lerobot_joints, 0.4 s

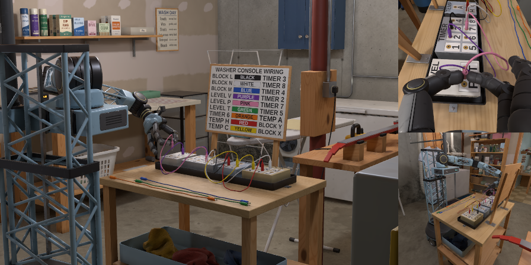R joints -60 95 -74 75 -144 -73 9, 758 110 116, -9 -78 -62, -99 13 -1, 4, tips 0 -14 158, 30 93 177, 0 13 162, -30 93 177. Torso joints 679. Base. Camera -1437 -1426 607, 83 53 -16, 53 -85 -1
{"j1.pos": -59.5, "j2.pos": 94.5, "j3.pos": -74.1, "j4.pos": 75.0, "j5.pos": -144.2, "j6.pos": -72.7, "j7.pos": 8.7, "grip.pos": 2, "thumb_x.pos": 0.0, "thumb_y.pos": -13.6, "thumb_z.pos": 158.5, "index_x.pos": 30.3, "index_y.pos": 93.4, "index_z.pos": 176.7, "middle_x.pos": 0.0, "middle_y.pos": 13.5, "middle_z.pos": 161.7, "ring_x.pos": -30.3, "ring_y.pos": 93.1, "ring_z.pos": 176.6, "t1.pos": 679.3, "forward.pos": 0.0, "left.pos": 0.0, "turn_left.pos": 0.0}

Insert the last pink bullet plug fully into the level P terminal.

{"j1.pos": -59.3, "j2.pos": 95.7, "j3.pos": -74.0, "j4.pos": 73.0, "j5.pos": -144.3, "j6.pos": -73.8, "j7.pos": 10.0, "grip.pos": 0, "thumb_x.pos": 0.0, "thumb_y.pos": -2.3, "thumb_z.pos": 151.8, "index_x.pos": 30.3, "index_y.pos": 93.3, "index_z.pos": 176.6, "middle_x.pos": 0.0, "middle_y.pos": -6.2, "middle_z.pos": 148.8, "ring_x.pos": -30.3, "ring_y.pos": 93.8, "ring_z.pos": 176.7, "t1.pos": 679.3, "forward.pos": 0.0, "left.pos": 0.0, "turn_left.pos": 0.0}
